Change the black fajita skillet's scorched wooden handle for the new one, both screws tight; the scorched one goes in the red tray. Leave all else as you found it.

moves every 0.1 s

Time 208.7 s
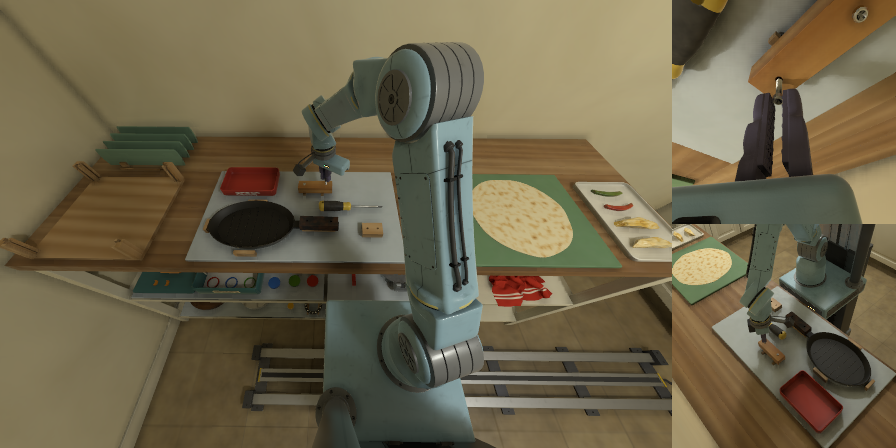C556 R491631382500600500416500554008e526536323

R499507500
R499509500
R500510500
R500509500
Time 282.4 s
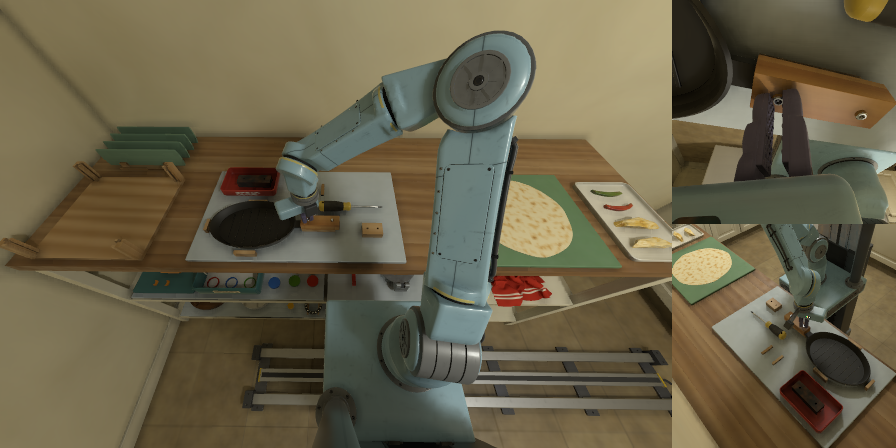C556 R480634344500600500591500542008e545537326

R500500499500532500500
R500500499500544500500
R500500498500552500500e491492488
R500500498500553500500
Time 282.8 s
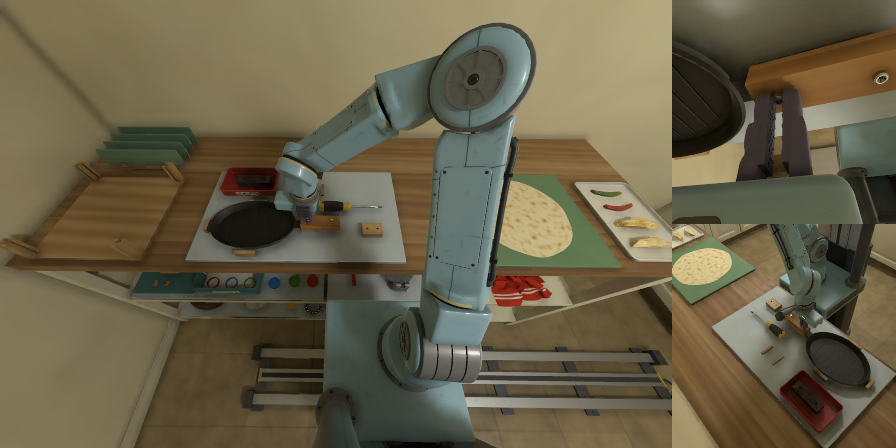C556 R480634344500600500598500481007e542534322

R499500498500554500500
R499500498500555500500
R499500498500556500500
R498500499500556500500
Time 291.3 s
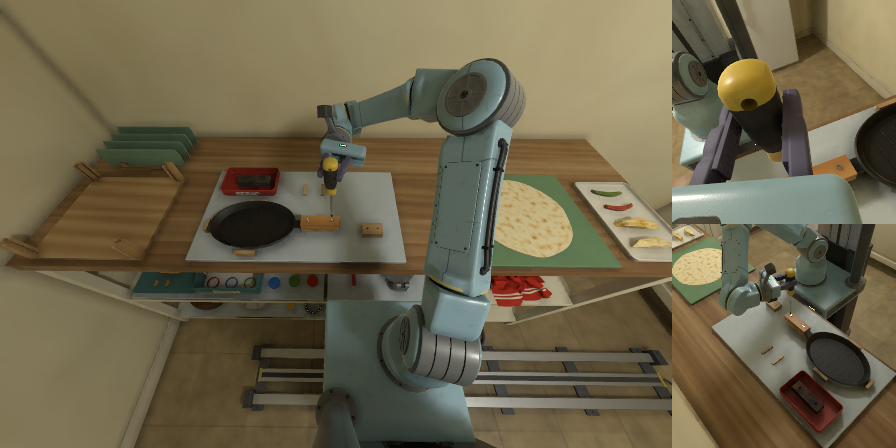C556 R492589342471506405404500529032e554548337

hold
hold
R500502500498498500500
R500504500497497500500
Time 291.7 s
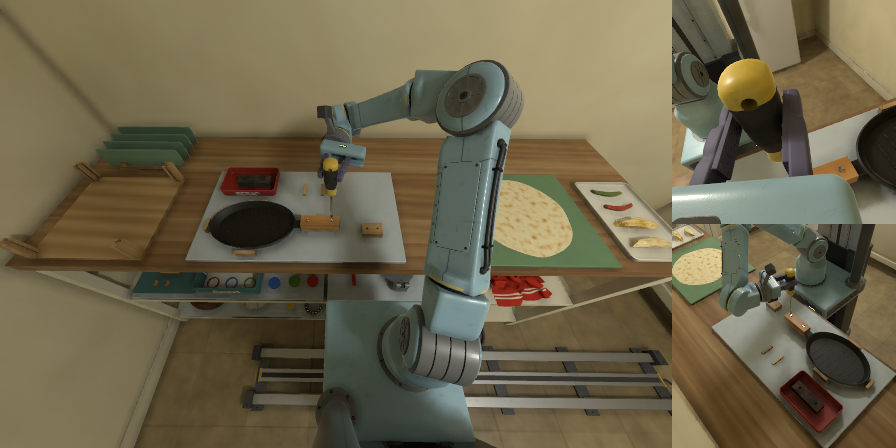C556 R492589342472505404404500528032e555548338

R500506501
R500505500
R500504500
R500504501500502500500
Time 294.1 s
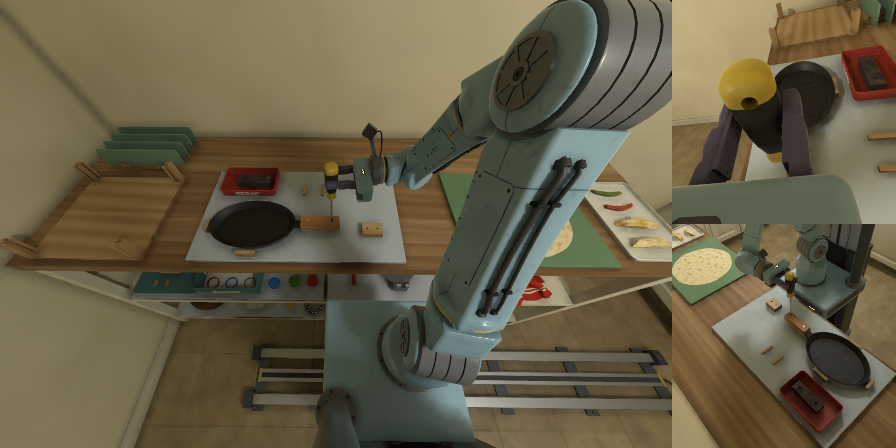C556 R494593348400503499499500600032e550524304

R502502501500513500500
R500502501499506499500
hold
hold
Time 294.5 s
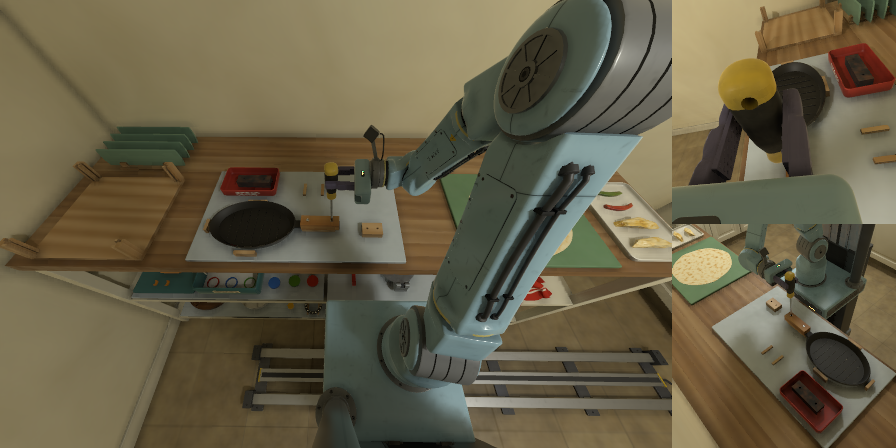C556 R494593348400504505505501600032e550522301

R499500500500499500500
R499498500500495500500
R499496499500495500500
R499493499500495500500
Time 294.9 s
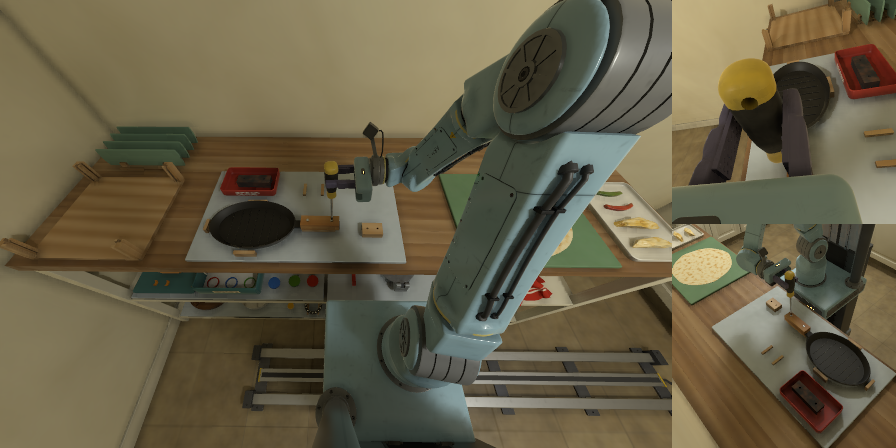C556 R494592348400504500500501600032e550523302

R496492499500492500500
R493493499500486501500
R488496498500478501500
R485498497500473500500
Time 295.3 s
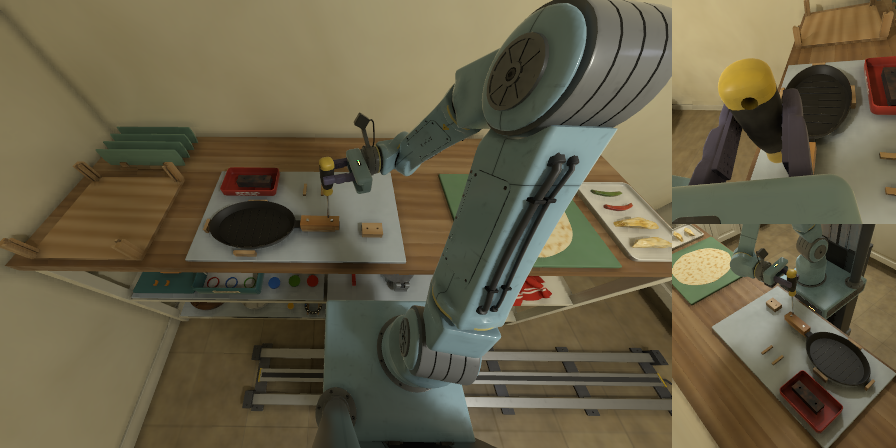C556 R490589347403504474474501597032e550525306

R484500496500470500500
R484500495500469500500
R484500496500469501500
R485499495500470501500
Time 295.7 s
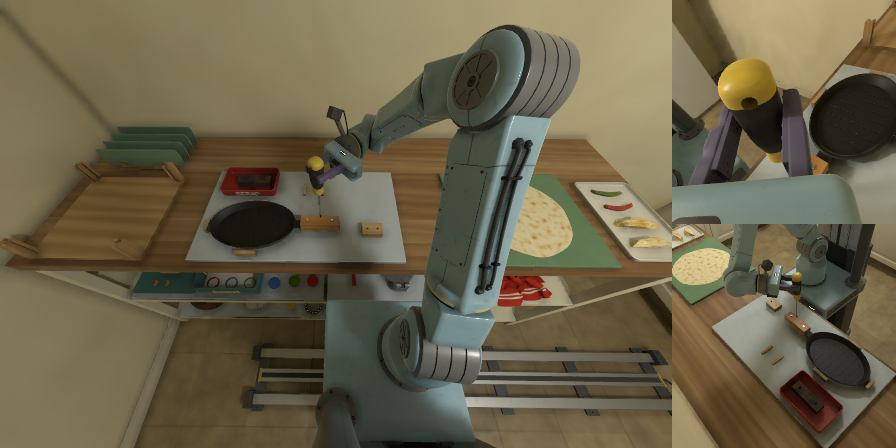C556 R483589345426503433433501574032e549533321

R486500495500470500500
R487500495501470500500
R487500495500469500500
R488500495500470500500
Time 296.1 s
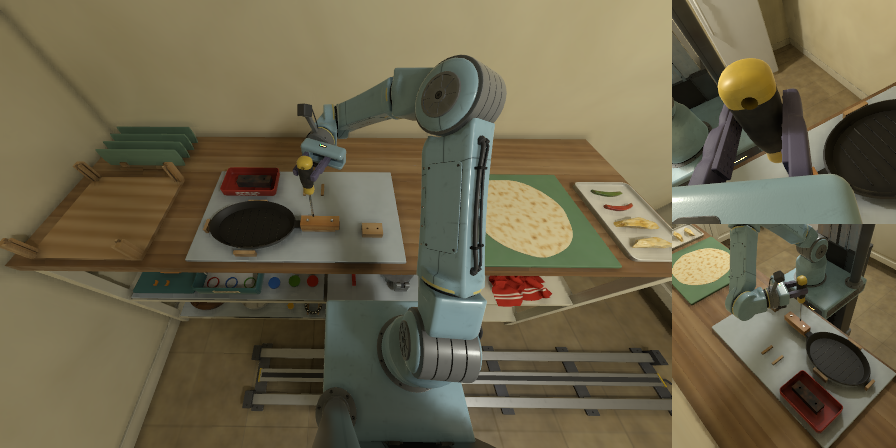C556 R477589343464504407407501536032e545546336

R490501495500475501500
R494501497500481501500
R497501498500489500500
R498502499
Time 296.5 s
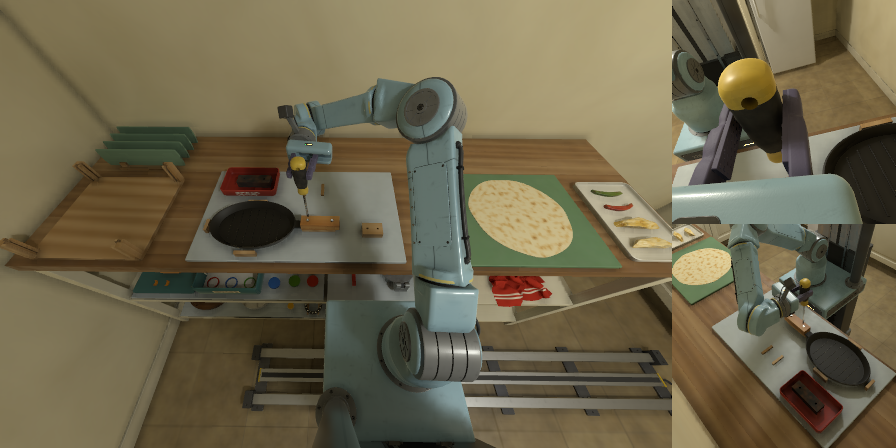C556 R475589342486504401401500514032e541557345

hold
R501500500500500500500
hold
R500500500
hold
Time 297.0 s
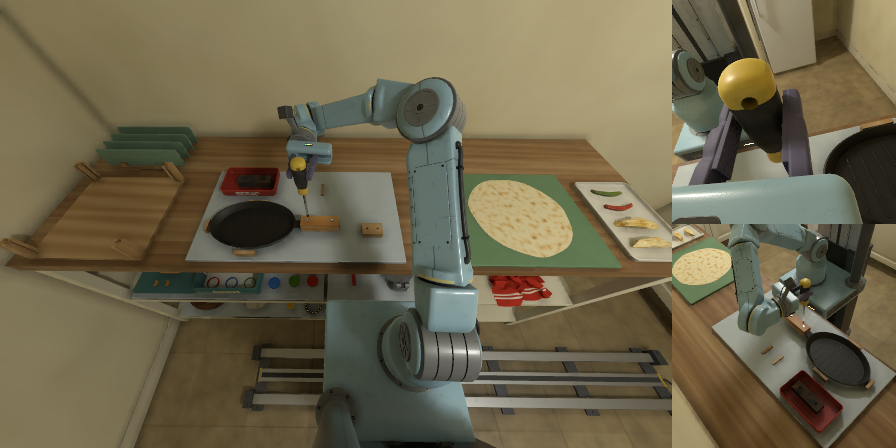C556 R475589342487504401401500514032e541557346

R500502500499501500500
R500504501
R500504501499501501500
R500504500
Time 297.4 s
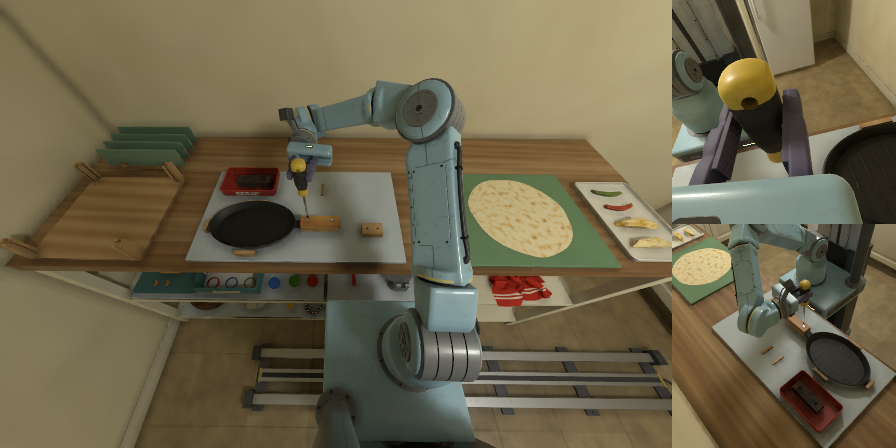C556 R475591342485502401401500515032e541558346

R500504500500501500500
R499504500500503500500
R499504501500507500500
R500503502500512500500
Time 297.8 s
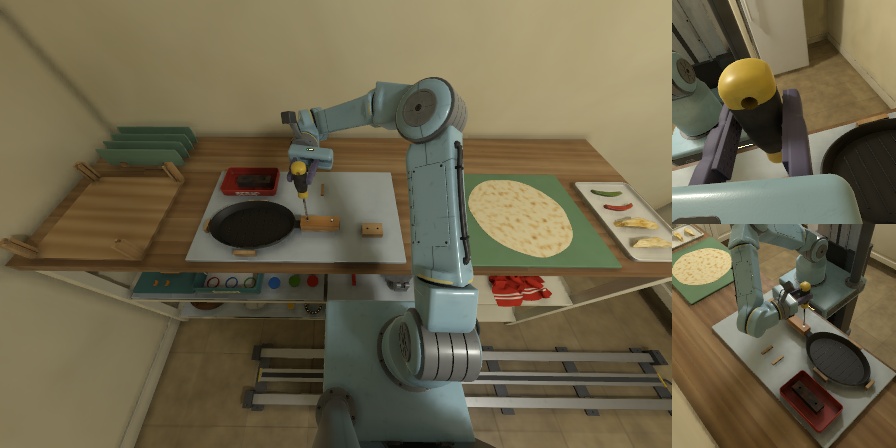C556 R475593342480502402402500520032e541556345

R499501503500516500500
R499501503501518499500
R499502503501518499500
R500502504500519499500
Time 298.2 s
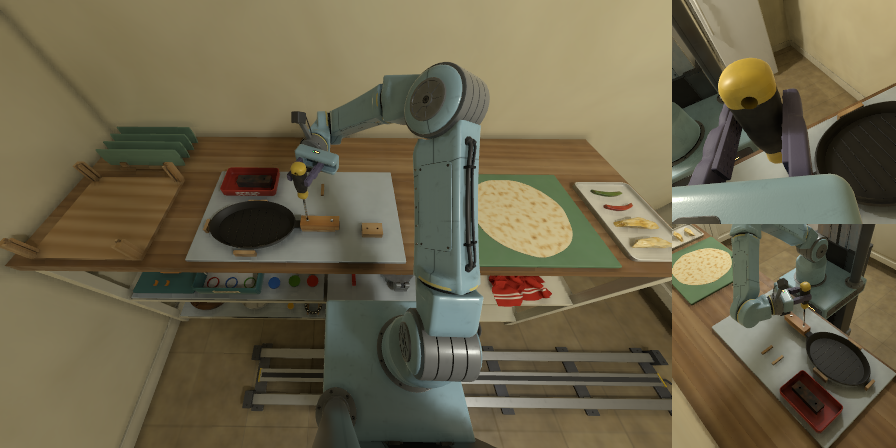C556 R474593343456502410410500544032e542548338

R500502504500520499500
R500502504501519499500
R501502504501519499500
R501502504500520499500
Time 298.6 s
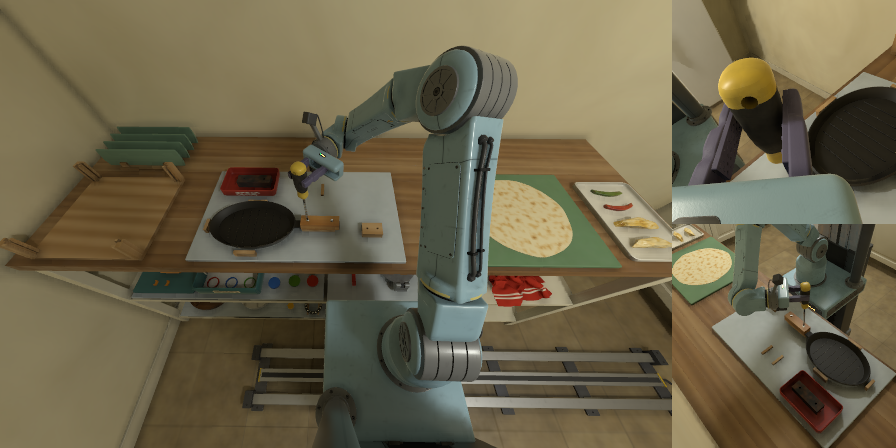C556 R474593345433502426426500567032e543540330

R501502504500521499500
R501502504500520499500
R501502503500520499500
R502502503500520499500
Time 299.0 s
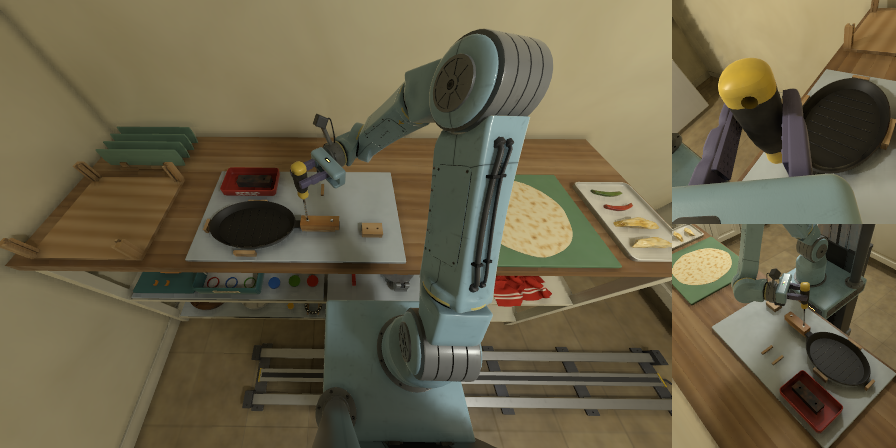C556 R475593346415502448448500585032e544534322

R502502503500520499500
R502502504500521499500
R502502503500521500500
R502502503500520500500
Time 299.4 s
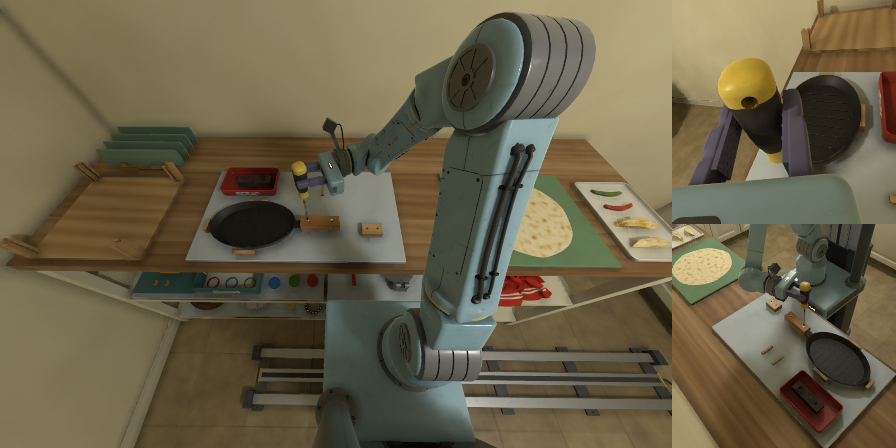C556 R476593347404502474474500596032e543528313

R502502503500521499500
R502502502500520499500
R502502502500513500500
R501502501500506500500
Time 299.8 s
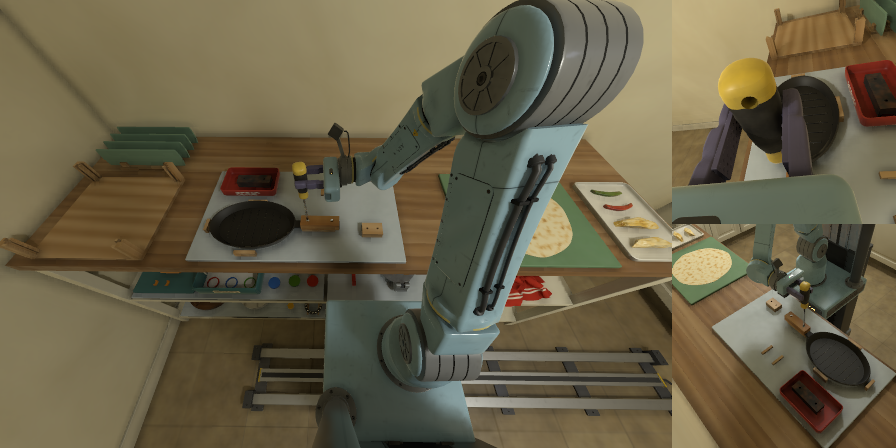C556 R477593348400502497497500600032e542524306

hold
hold
R498500500500498500500
R498499500500495500500
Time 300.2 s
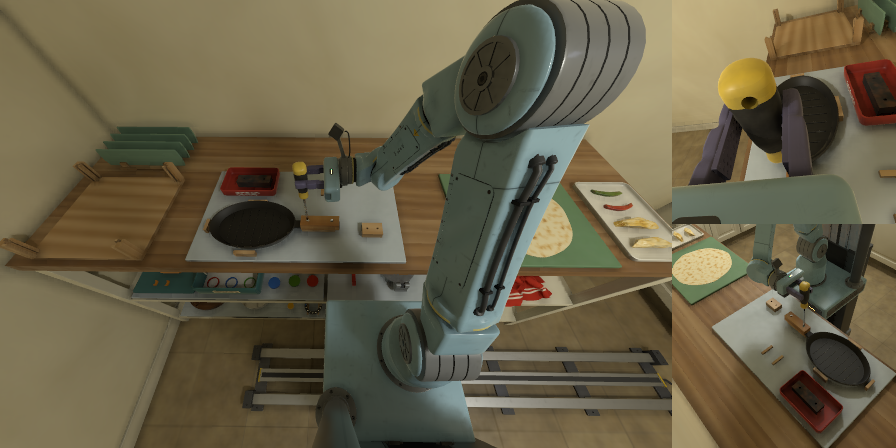C556 R477593348400503496496500600032e543524306

R498496499501495500500
R498493499501496499500
R492488500501498492500
R488486502501500484500
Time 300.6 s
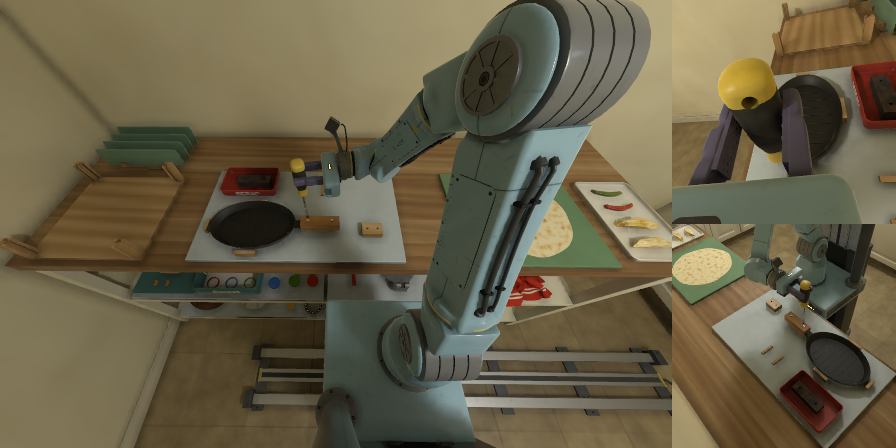C556 R475590348401508490490500600032e542523303

R492494505501502478500
R500507510501503474500
R504516513501502472500
R506521512501502472500
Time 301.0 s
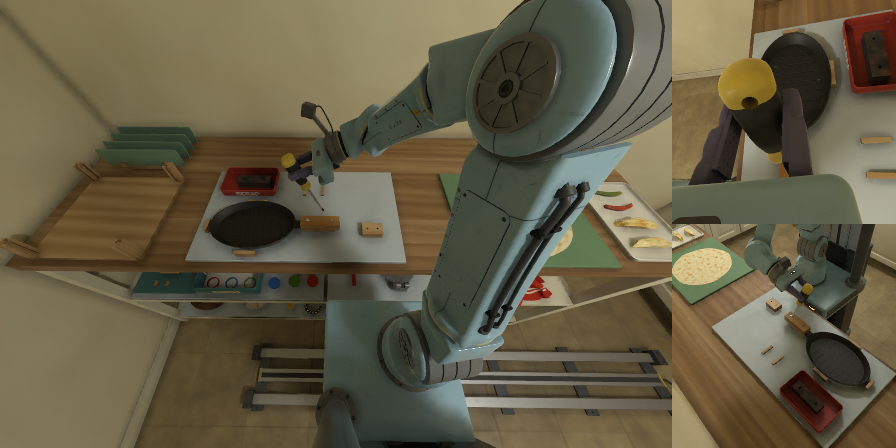C556 R474591352410544493493502600032e539520294

R509525513501502472500
R512527512502502472500
R514530513502502472500
R517533513501502471500
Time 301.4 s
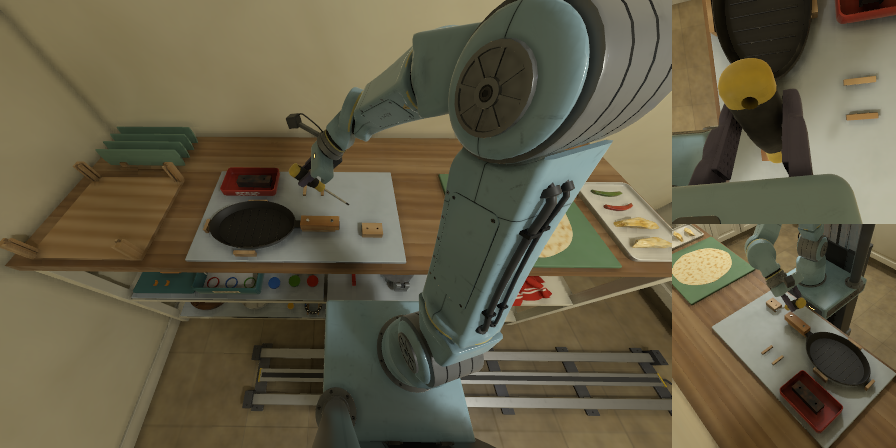C556 R479603358436577497496502600032e535520295

R521536514501502472500
R525539514501502472500
R529542513501502472500
R531545513501502472500
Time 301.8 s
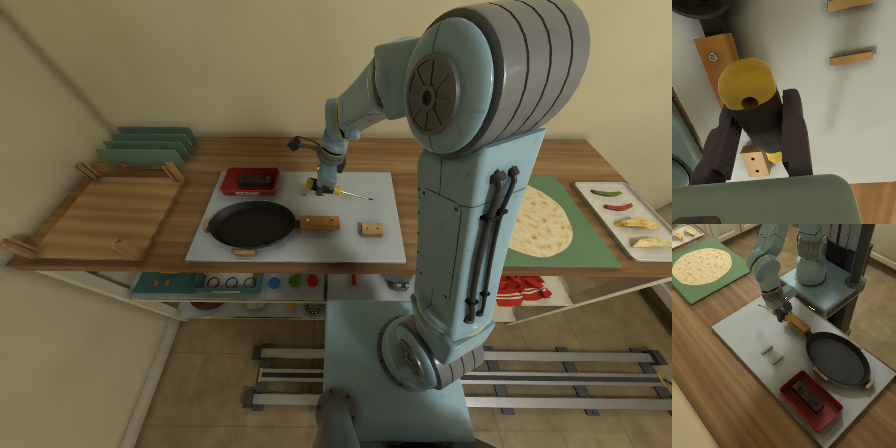C556 R490620364473596499500501600032e527524302

R523544508501502479500
R513541504500501487500
R506533501500500493500
R502525500
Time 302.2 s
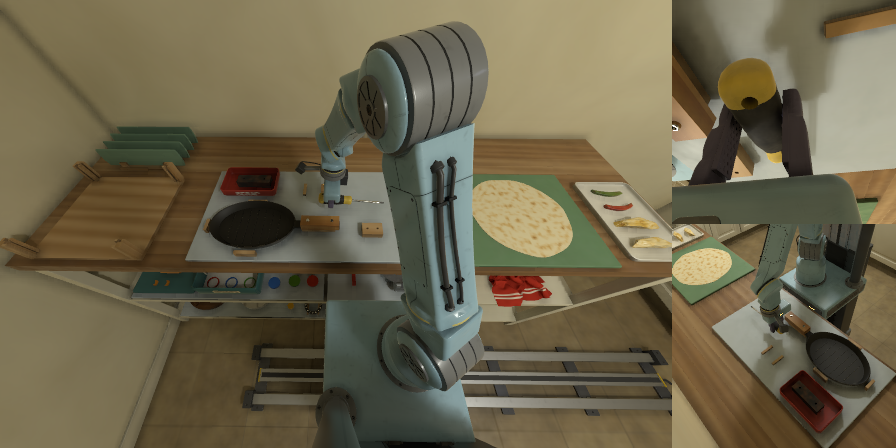C556 R496637366495600501501500600032e518530310

R501517498499501499500
R501512499499501499500
R500509500500500499500
R500507499500500499514
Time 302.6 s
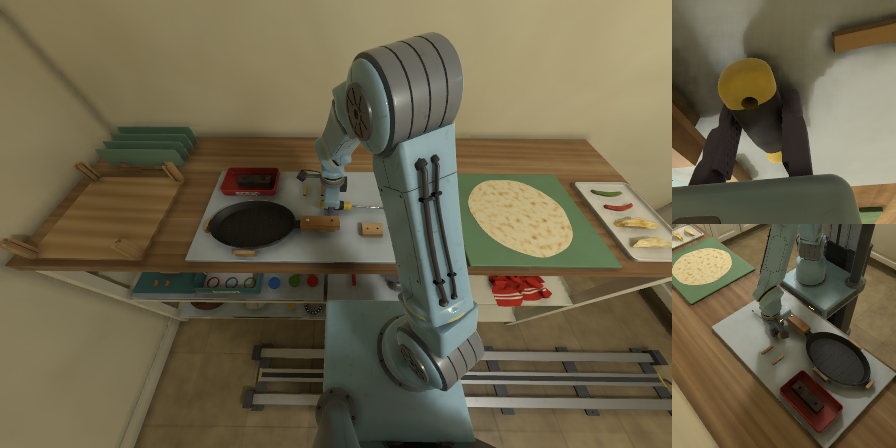C556 R496643366496600500502500600032e516533313

R500504499
hold
hold
hold
hold
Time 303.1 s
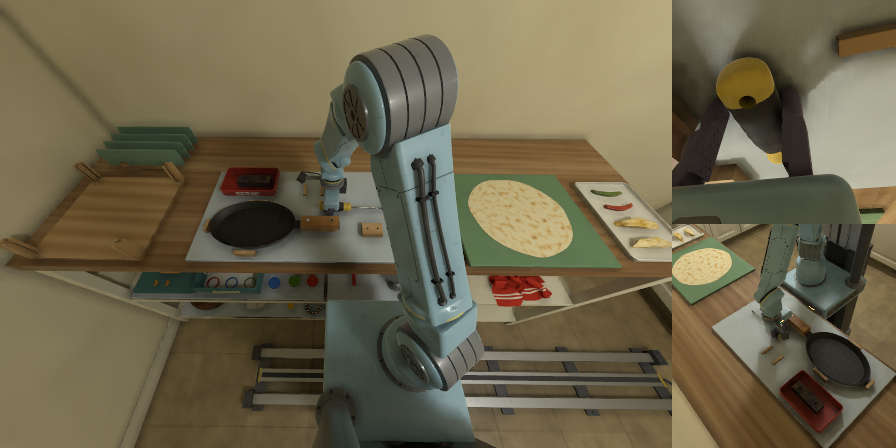C556 R496644366497600500502500600047e515533313

R500487501
R500472502500500500525
R500459501
R500453500
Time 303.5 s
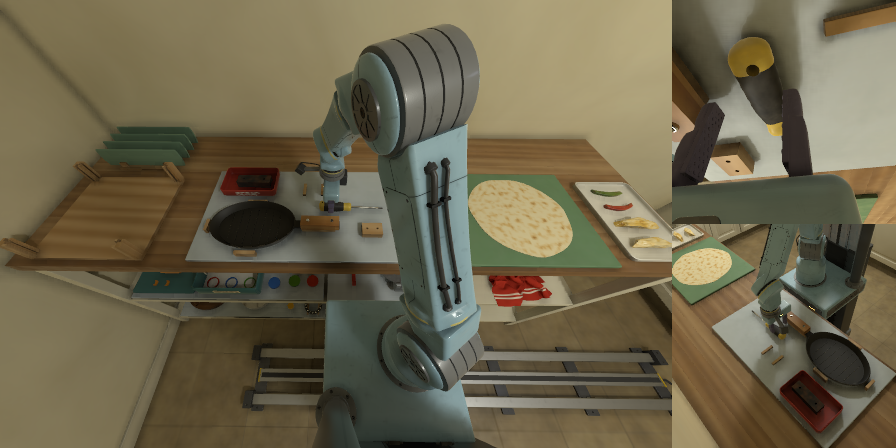C556 R496633367497600500502500600056e518529308

R500450499
R500453499
R500461500
R500471500
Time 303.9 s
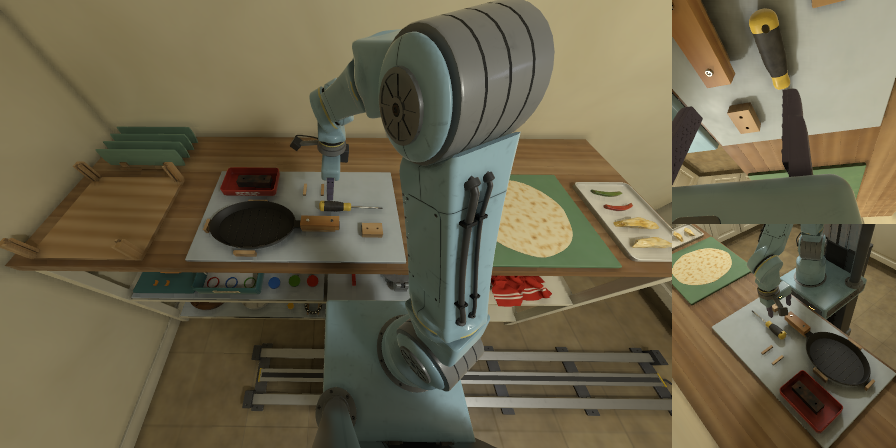C556 R496615366496600500502500600072e523524299

R500484500
hold
hold
hold
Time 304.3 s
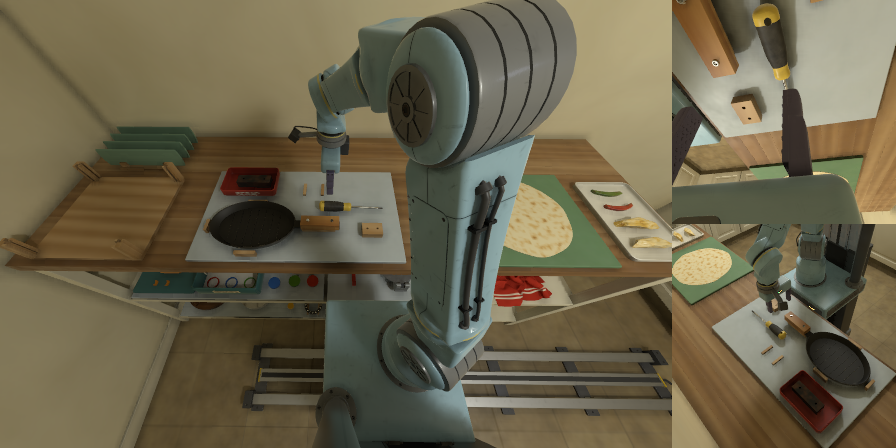C556 R496609366497600500502500600072e524523297

hold
hold
hold
hold
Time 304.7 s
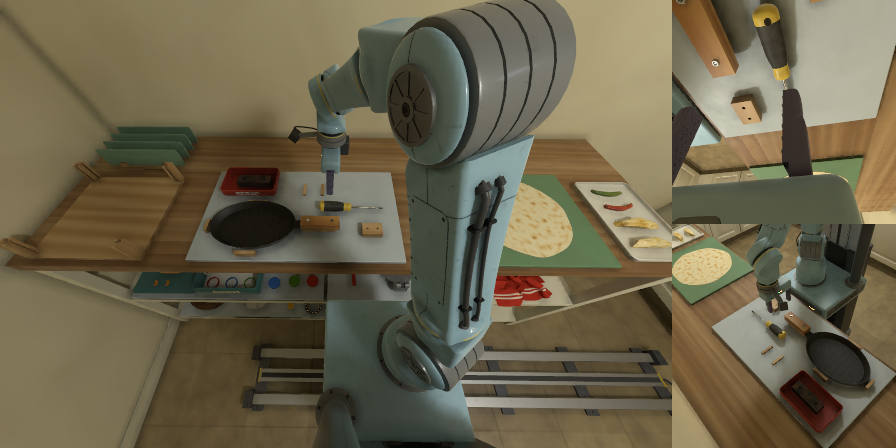C556 R496609366497600500502500600072e524523297

hold
hold
hold
hold
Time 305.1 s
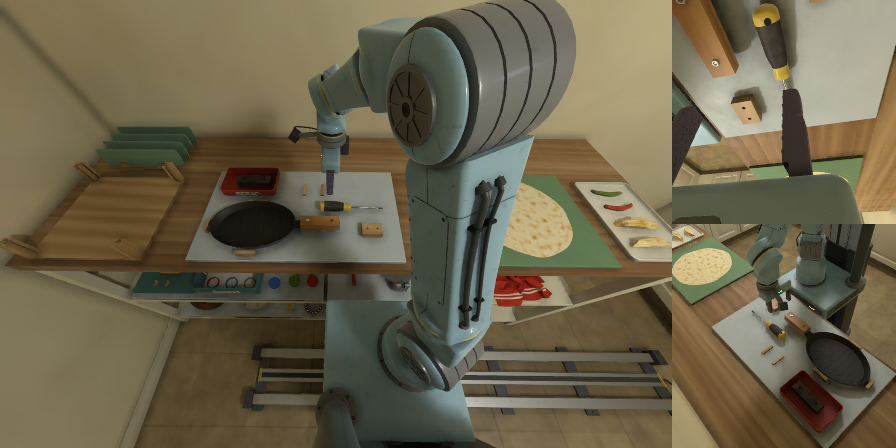C556 R496609366497600500502500600072e524523297

done
